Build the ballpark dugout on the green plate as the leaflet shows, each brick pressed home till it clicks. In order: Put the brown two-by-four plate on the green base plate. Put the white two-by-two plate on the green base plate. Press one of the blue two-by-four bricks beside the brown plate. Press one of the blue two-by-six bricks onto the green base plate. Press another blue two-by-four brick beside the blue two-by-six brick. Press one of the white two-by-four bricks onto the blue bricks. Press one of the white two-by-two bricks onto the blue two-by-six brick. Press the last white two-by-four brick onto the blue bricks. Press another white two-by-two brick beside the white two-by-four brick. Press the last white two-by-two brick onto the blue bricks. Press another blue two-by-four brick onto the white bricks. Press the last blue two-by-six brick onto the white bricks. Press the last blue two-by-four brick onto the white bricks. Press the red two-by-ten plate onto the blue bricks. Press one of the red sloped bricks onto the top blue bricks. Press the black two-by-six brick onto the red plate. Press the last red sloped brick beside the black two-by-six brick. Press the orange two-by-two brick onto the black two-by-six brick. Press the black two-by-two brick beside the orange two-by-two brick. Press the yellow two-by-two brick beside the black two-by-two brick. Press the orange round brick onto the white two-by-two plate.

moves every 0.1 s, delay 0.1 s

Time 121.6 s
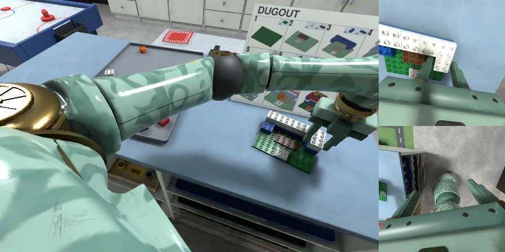C551 R589539201499600500503500400110e596516137 L586602316500600500584500445040e514551325 E550551

L499487500
L498486501
L495487503
L486492507500498500500
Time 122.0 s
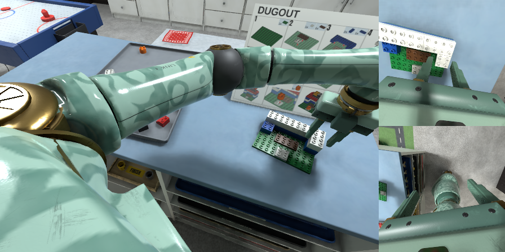C551 R589539201499600500503500400110e596516137 L586597317500600500584500445040e514549325 E550551

L476497512500497500506
L464499519500496500500
L454499524500494500500e457505532
L446498528500493501500e450504532
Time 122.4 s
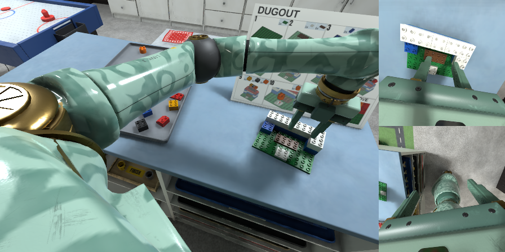C551 R589539201499600500503500400110e596516137 L573595323501600500586499450046e504548335 E550551

L442498530499492501500
L442498530499492501500
L441497530499492501500
L440497531500493501500
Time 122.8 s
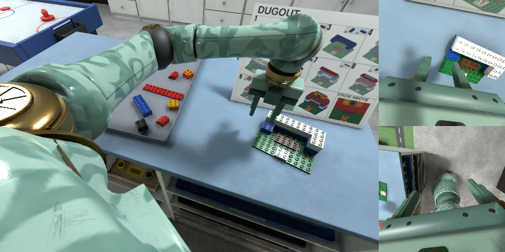C551 R589539201499600500503500400110e596516137 L549594336501600500592499460046e480549348 E550551

L440498531500493501500
L441499531499492501500
L441500531499492501500
L441501531500492501500
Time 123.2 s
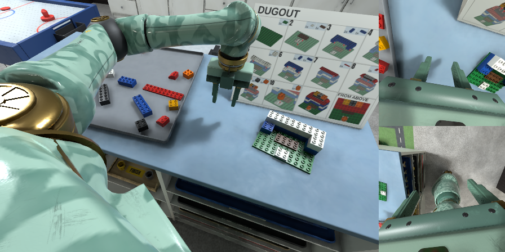C551 R589539201499600500503500400110e596516137 L523594350501600500596499471046e453546352 E550551

L440502531500492501500
L441503530500492501500
L441504530500493501500
L441505531500493500500
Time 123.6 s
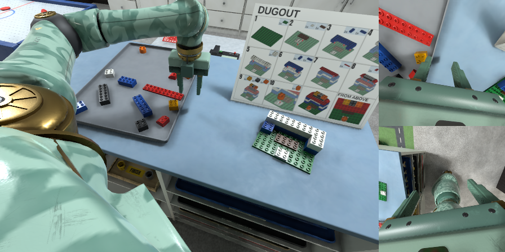C551 R589539201499600500503500400110e596516137 L497595364500600500599500483046e429543347 E550551

L442505531500492500500
L442505530500492501500
L442506530500492501500
L442506530501492500500
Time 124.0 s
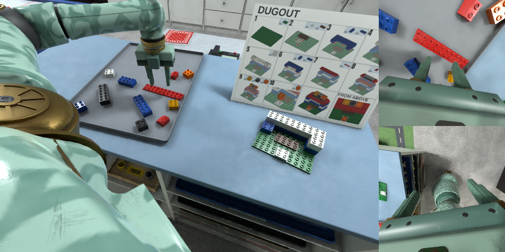C551 R589539201499600500503500400110e596516137 L471597378500600499600500494046e412537339 E550551

L441505531501493500500
L442504530500493501500
L443503530500492501500
L443502530501492500500
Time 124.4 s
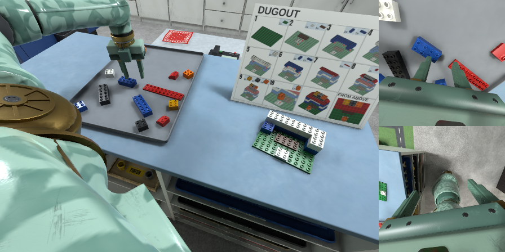C551 R589539201499600500503500400110e596516137 L445600391500600499600500506046e405533333 E550551

L446502528501493500500
L454501524501494501500
L464501519500495501500
L476500513500497500500
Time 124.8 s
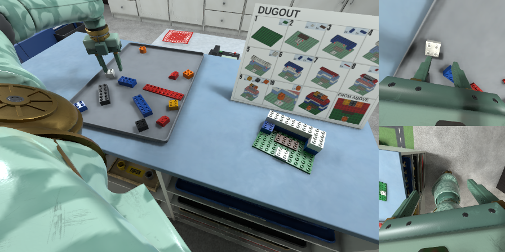C551 R589539201499600500503500400110e596516137 L423601403500600499599500516046e405533333 E550551

L486500507501498500500
L494500503
hold
L501500500
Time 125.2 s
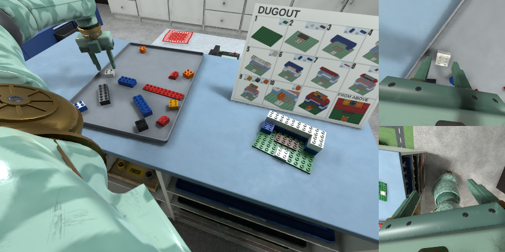C551 R589539201499600500503500400110e596516137 L417601406500600500598500519046e407534335 E550551

hold
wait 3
L501499500
hold
L500500500
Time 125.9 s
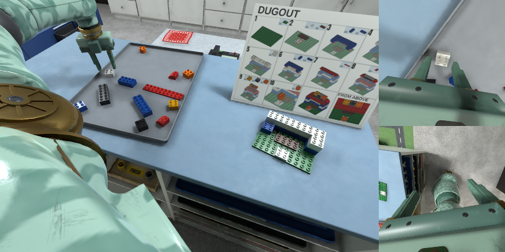C551 R589539201499600500503500400110e596516137 L417601406500600500598500519046e407534335 E550551

hold
hold
L500500500
L500502500
L500509499
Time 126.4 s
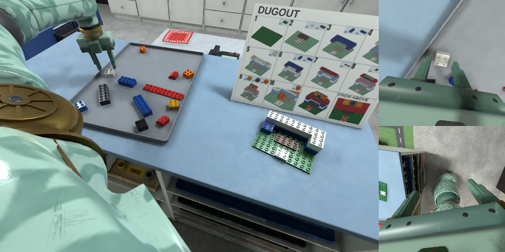C551 R589539201499600500503500400110e596516137 L418601406500600500598500519046e407534335 E550551

L500514499
L500512500
L500508500
L500505500
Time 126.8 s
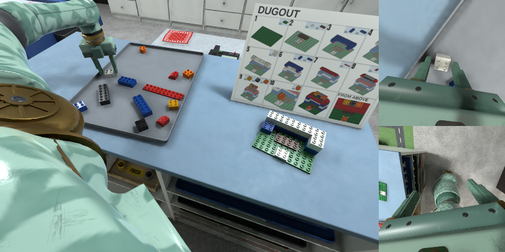C551 R589539201499600500503500400110e596516137 L417606406500600500598500519046e408535336 E550551

L500502500500500500460
L500500500500500500460
L500499500500500500469
hold
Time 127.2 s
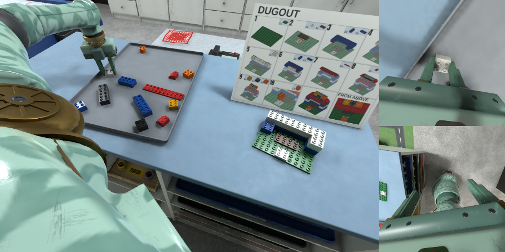C551 R589539201499600500503500400110e596516137 L418607406500600500598500519030e408536336 E550551

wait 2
L500499499
L501495498
L504491497500501500500
L513485493500502500500
L522482488500503500500
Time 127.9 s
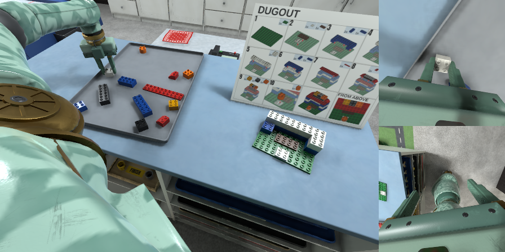C551 R589539201499600500503500400110e596516137 L419605406500600500598500518030e408535335 E550551

L534484482500506500500
L545489477499507500500
L553493474499508500500
L557495471499509499500
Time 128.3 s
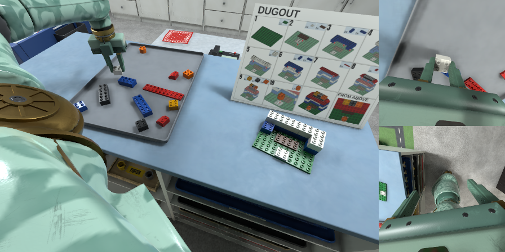C551 R589539201499600500503500400110e596516137 L433599398499600500599500511030e404532332 E550551

L559495469499509499500
L560494469499509500500
L560494470499510500500
L559494470499510499500
